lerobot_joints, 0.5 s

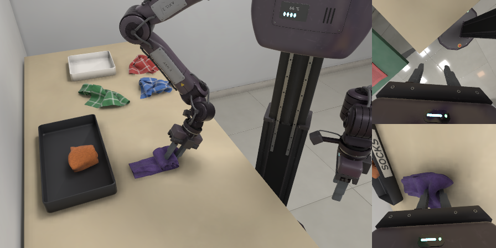R joints 23 57 -122 100 42 -66 33, 175 -352 23, 35 -42 -84, -54 64 -55, 25. L joints -26 22 -29 128 41 -97 84, 270 169 181, 0 0 -100, -100 0 0, 52. Torso joints 939. Base. Camera 942 28 803, -74 -31 -60, -39 92 0
{"right_j1.pos": 23.2, "right_j2.pos": 57.4, "right_j3.pos": -121.6, "right_j4.pos": 100.5, "right_j5.pos": 42.1, "right_j6.pos": -66.0, "right_j7.pos": 32.8, "right_grip.pos": 23, "left_j1.pos": -26.1, "left_j2.pos": 21.7, "left_j3.pos": -29.0, "left_j4.pos": 127.8, "left_j5.pos": 41.1, "left_j6.pos": -96.5, "left_j7.pos": 84.3, "left_grip.pos": 48, "t1.pos": 938.9, "forward.pos": 0.0, "left.pos": 0.0, "turn_left.pos": 0.0}

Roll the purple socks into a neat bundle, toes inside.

{"right_j1.pos": 23.0, "right_j2.pos": 57.6, "right_j3.pos": -121.3, "right_j4.pos": 100.4, "right_j5.pos": 41.6, "right_j6.pos": -65.8, "right_j7.pos": 33.1, "right_grip.pos": 13, "left_j1.pos": -26.0, "left_j2.pos": 21.7, "left_j3.pos": -29.0, "left_j4.pos": 127.8, "left_j5.pos": 41.1, "left_j6.pos": -96.5, "left_j7.pos": 84.4, "left_grip.pos": 48, "t1.pos": 938.8, "forward.pos": 0.0, "left.pos": 0.0, "turn_left.pos": 0.0}
